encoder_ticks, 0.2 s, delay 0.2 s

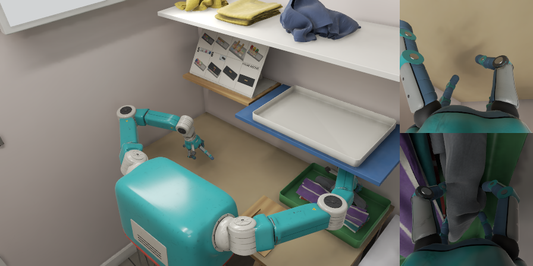R joints 80 52 -71 53 -96 69 -112, 675 -385 26, 29 -2 -96, 62 -76 20, 76, tips 0 -45 123, 45 0 123, 0 45 123, -45 0 123. L joints 77 79 -63 132 -99 81 -106, 421 271 95, 28 -2 -96, -96 -4 -28, 47, tips 0 30 123, 96 0 108, 0 -30 123, -92 0 112. Torso joints 304. Base. Camera -451 -660 1153, 56 58 -59, 67 -74 -8
2954,2640,1241,2654,955,2835,776,76,0,-45,123,45,0,123,0,45,123,-45,0,123,2924,2944,1329,3545,925,2973,840,47,0,30,123,96,0,108,0,-30,123,-92,0,112,304,0,0,2048

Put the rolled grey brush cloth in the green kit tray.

2953,2645,1241,2663,955,2835,780,76,0,-45,123,45,0,123,0,44,123,-47,0,124,2924,2943,1329,3545,925,2974,840,48,0,30,123,97,0,108,0,-31,123,-96,0,108,304,0,0,2048
